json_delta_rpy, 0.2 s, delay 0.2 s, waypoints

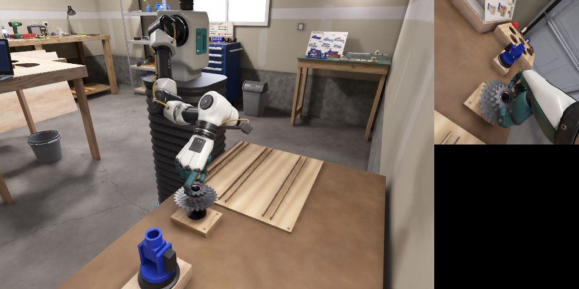R 460 -594 892, -9 -6 -99, 15 -99 5, 33, tips 15 14 110, 15 79 111, 6 45 65, -10 42 57, -22 41 52. Base. Camera 801 -1041 1300, -47 76 -44, 85 52 0

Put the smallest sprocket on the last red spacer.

{"arm": {"position": {"x": -2.8, "y": -0.7, "z": -0.9}, "rotation": {"roll": 0.2, "pitch": 0.0, "yaw": 0.1}, "grip": 0.18, "thumb": {"thumb_x": 0.4, "thumb_y": 3.0, "thumb_z": 0.5}, "index": {"index_x": 0.7, "index_y": -2.8, "index_z": 0.2}, "middle": {"middle_x": 0.0, "middle_y": 0.1, "middle_z": 0.0}, "ring": {"ring_x": -0.1, "ring_y": -0.7, "ring_z": 0.5}, "little": {"little_x": 0.3, "little_y": 0.0, "little_z": 0.0}}, "base": {"forward": 0.6, "left": -0.7, "turn_left": 0.0}}
